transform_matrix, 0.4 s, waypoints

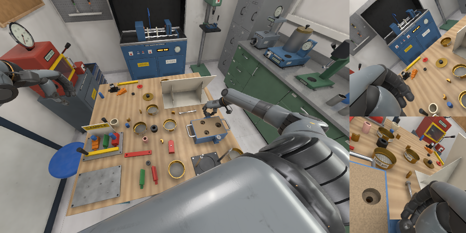R 506 -458 961, 0 1 -100, 71 70 1, 21, tips 15 27 123, 25 65 124, 6 66 124, -13 40 64. L 546 214 1346, 1 0 -100, -97 26 -1, 26, tips 16 -25 124, 25 -68 124, 6 -68 125, -13 -40 67. Base. Head -22 54. Camera 117 -30 1647, 54 -22 -81, -38 -92 0
right matrix: -0.701 0.714 0.001 0.506 0.714 0.701 0.010 -0.458 0.006 0.007 -1.000 0.961; gripper: 0.021; thumb: 0.015 0.027 0.123; index: 0.025 0.065 0.124; middle: 0.006 0.066 0.124; ring: -0.013 0.040 0.064
left matrix: -0.256 -0.967 0.007 0.546 -0.967 0.256 -0.001 0.214 -0.001 -0.007 -1.000 1.346; gripper: 0.026; thumb: 0.016 -0.025 0.124; index: 0.025 -0.068 0.124; middle: 0.006 -0.068 0.125; ring: -0.013 -0.040 0.067
base: 0.000 0.000 0.000
head: -0.390 0.944

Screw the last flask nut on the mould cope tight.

right matrix: -0.243 0.970 0.002 0.507 0.970 0.243 0.009 -0.456 0.008 0.004 -1.000 0.962; gripper: 0.006; thumb: 0.019 0.041 0.120; index: 0.024 0.058 0.123; middle: 0.006 0.059 0.122; ring: -0.013 0.040 0.059
left matrix: -0.255 -0.967 0.008 0.546 -0.967 0.255 -0.002 0.216 0.000 -0.008 -1.000 1.346; thumb: 0.017 -0.025 0.124
